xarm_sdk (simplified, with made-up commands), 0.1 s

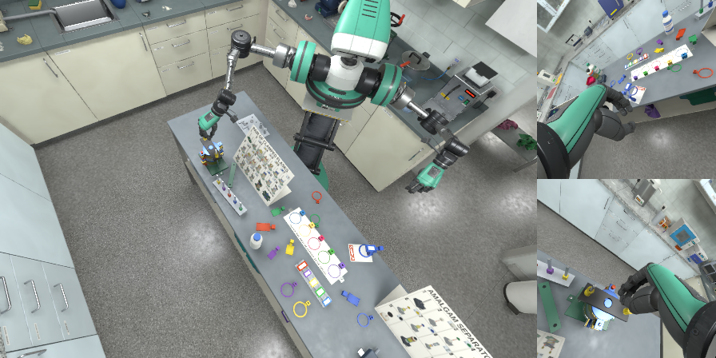R 454 -530 232, 2 -2 -100, 74 -67 3, 0, tips 15 42 123, 24 52 126, 6 52 125, -10 40 60, -21 40 55. L 467 401 322, 0 0 -100, -92 39 0, 18, tips 15 -31 124, 23 -64 125, 6 -63 125, -10 -40 66, -22 -39 59. Base. Camera 1100 -163 1214, -46 -3 -88, -27 96 10
right.set_servo_cartesian([454.3, -530.2, 231.8, 178.5, -0.1, 47.7])
right.set_gripper_position(0)
right.move_thumb(14.7, 42.2, 123.4)
right.move_index(23.9, 51.5, 125.6)
right.move_middle(5.7, 52.0, 125.0)
right.move_ring(-9.8, 40.1, 60.4)
right.move_little(-20.6, 39.7, 54.5)
left.set_servo_cartesian([467.3, 401.1, 321.6, -180.0, 0.1, -112.8])
left.set_gripper_position(158)
left.move_thumb(15.1, -30.6, 124.1)
left.move_index(23.3, -63.7, 125.5)
left.move_middle(6.4, -63.3, 125.2)
left.move_ring(-9.7, -40.2, 66.1)
left.move_little(-21.5, -38.9, 59.3)
base.move(0.0, 0.0, 0.0)

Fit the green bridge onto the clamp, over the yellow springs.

right.set_servo_cartesian([458.1, -492.5, 229.1, 179.1, -0.1, 40.4])
right.set_gripper_position(262)
right.move_thumb(14.7, 22.4, 124.5)
right.move_index(25.4, 71.0, 126.2)
right.move_middle(6.4, 71.2, 125.7)
right.move_ring(-9.8, 40.1, 64.6)
right.move_little(-20.1, 39.7, 56.2)
left.set_servo_cartesian([467.5, 401.3, 321.5, -180.0, 0.1, -112.8])
left.move_thumb(15.1, -29.9, 124.2)
left.move_index(23.7, -64.0, 125.5)
left.move_ring(-9.8, -40.3, 65.9)
left.move_little(-21.1, -39.2, 59.4)
base.move(-0.1, -0.1, 0.0)
